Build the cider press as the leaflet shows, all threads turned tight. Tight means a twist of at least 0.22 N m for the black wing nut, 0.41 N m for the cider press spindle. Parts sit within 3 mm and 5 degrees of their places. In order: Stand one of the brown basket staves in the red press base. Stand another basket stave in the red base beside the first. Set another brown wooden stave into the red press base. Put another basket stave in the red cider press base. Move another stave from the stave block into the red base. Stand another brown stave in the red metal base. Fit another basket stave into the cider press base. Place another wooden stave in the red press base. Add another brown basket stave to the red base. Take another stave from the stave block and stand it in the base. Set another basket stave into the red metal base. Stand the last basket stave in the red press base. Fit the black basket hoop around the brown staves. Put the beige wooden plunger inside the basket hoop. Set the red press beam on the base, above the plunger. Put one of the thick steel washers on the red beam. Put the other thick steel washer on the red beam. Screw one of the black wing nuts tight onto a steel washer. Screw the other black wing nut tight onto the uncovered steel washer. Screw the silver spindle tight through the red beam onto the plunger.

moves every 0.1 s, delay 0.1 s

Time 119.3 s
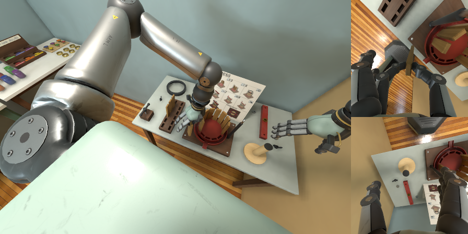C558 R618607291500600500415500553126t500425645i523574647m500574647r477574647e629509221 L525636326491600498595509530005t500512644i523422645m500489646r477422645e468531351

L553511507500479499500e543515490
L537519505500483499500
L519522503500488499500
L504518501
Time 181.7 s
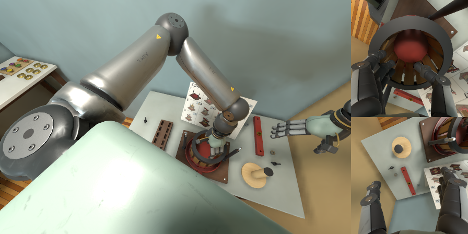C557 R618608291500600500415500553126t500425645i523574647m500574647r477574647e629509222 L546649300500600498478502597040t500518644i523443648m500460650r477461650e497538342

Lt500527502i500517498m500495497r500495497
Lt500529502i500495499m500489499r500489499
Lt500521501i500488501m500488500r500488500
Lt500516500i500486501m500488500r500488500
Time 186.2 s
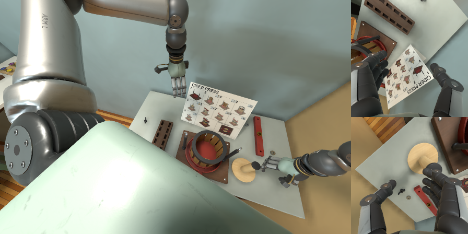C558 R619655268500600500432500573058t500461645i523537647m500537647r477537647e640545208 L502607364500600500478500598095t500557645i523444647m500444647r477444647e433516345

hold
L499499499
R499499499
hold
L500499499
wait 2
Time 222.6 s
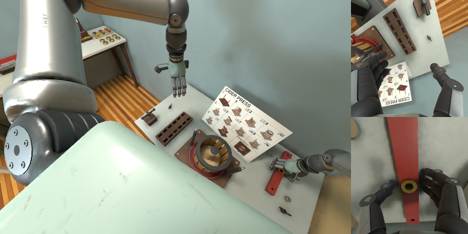C558 R660695274499600499430500571060t500460645i523539647m500538646r477538647e635569227 L503606364500600500478500598095t500557645i523444647m500444647r477444647e433515345

Rt500502500i500498500m500498500r500498500
Rt500505500i500495500m500495500r500495500
hold
Rt500505500i500495500m500495500r500495500
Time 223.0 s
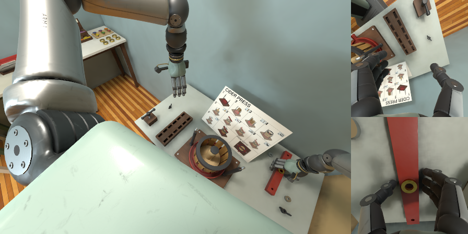C558 R660695275500600500430500571055t500463645i523536647m500535646r477535647e635569227 L503606364500600500478500598095t500557645i523444647m500444647r477444647e433515345

Rt500505500i500495500m500495500r500495500
Rt500505500i500495500m500495500r500495500
Rt500505500i500495500m500495500r500495500
Rt500505500i500495500m500495500r500495500
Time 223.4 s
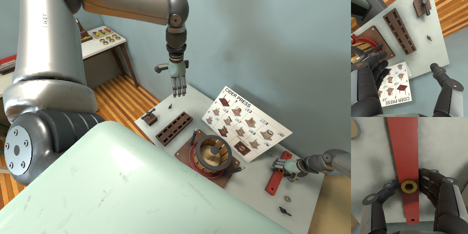C558 R660695274500600500430500571044t500468645i523531647m500530647r477530647e635569227 L503606364500600500478500598095t500557645i523444647m500444647r477444647e433515345

Rt500505500i500495500m500495500r500495500
Rt500505500i500495500m500495500r500495500
Rt500501500i500495500m500499500r500499500
Rt500507498i500496499m500496499r500496499
Rt500523492i500489497m500488497r500488497
Rt500537482i500481493m500480493r500480493
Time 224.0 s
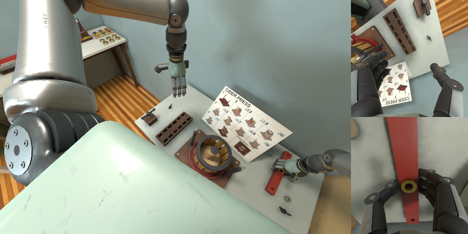C558 R660695274500600500430500571035t500472645i523525647m500525647r477525647e635569227 L503606364500600500478500598095t500557645i523444647m500444647r477444647e433515345

Rt500540479i500478492m500478492r500477492
Ri500478492m500477492r500477492
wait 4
R498498500
R498497500
hold
hold
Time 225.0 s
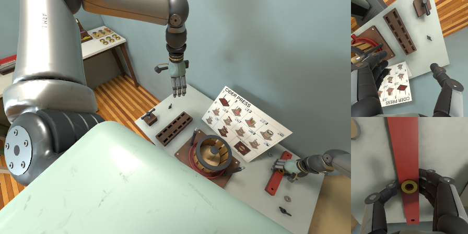C558 R660695274499600500430500571033t500474644i523525646m500525646r477525646e635569227 L503606364500600500478500598095t500557645i523444647m500444647r477444647e433515345

R499487500500499499500
R498475500500497499500e505482496
R498460500500494500500
R497447499500490500500e508472482
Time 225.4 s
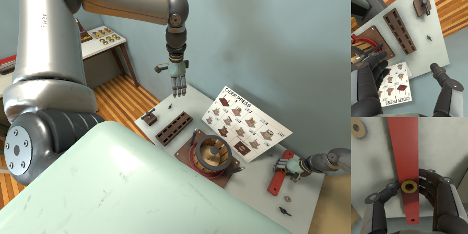C558 R660689274500600500427500569033t500474644i523525646m500525646r477525647e636565225 L502606364500600500478500598095t500557645i523444647m500444647r477444647e432515345

R497437500501487500500
R495434501500485500500
R493434501500484500500
R491435502500483500500
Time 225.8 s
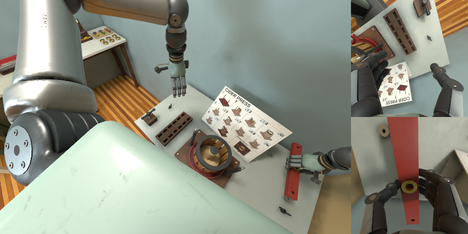C558 R659664275500600500415500553033t500474644i523525646m500525646r477525647e639552216 L502606364500600500478500598095t500557645i523444647m500444647r477444647e432515345

R489436503500481500500
R486437504499481500500e498470496
R481437504499481500500e497469497
R476440505500482500500e496472499
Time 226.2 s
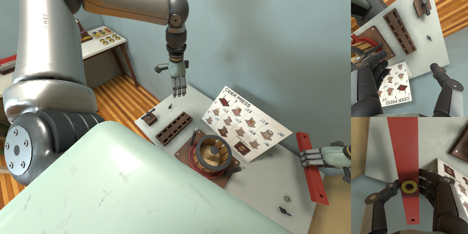C558 R654637276500600500404500528033t500474644i523525646m500525646r477525647e639539209 L502606364500600500478500598095t500557645i523444647m500444647r477444647e432515345

R470444507500484500500e495474503
R464449510500486501500e492467509
R455459512499487501500e491467514
R447469514499486500500e492475518
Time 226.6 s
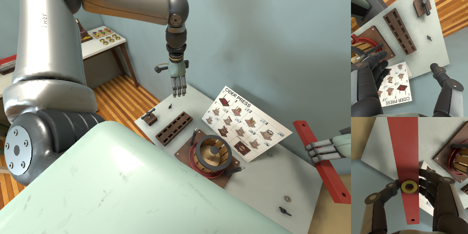C558 R641615280500600500400500505033t500474644i523525646m500525646r477525647e637527208 L502606364500600500478500598095t500557645i523444647m500444647r477444647e433515345

R442483514500486500500e493484522
R441492514500487500500e491483526
R439496512500487500500e488480529
R439497508500487500500e487483530
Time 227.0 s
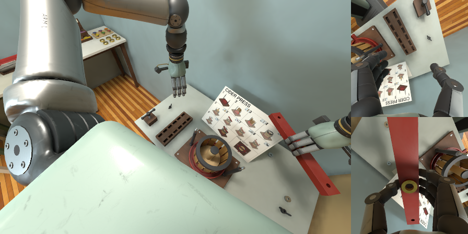C558 R616610286501600500401501484033t500474644i523525646m500525646r477525647e634518216 L503607364500600500478500598095t500557645i523444647m500444647r477444647e433515345

R437498503500487501500e488488529
R438497500500487501500e487491530
R438497496500486500500e485491532
R439498493500486500500e483491533
